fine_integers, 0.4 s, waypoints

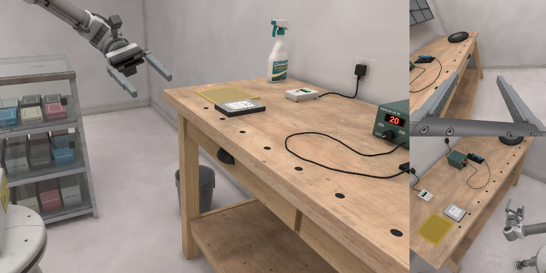R 451 -67 339, 24 -90 -35, -95 -15 -26, 80. Camera 251 -761 521, 40 82 -40, 90 -44 0
45131,-6650,33896,15367,-15847,13260,8000

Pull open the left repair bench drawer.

47862,-4947,31728,16248,-14266,14142,7400
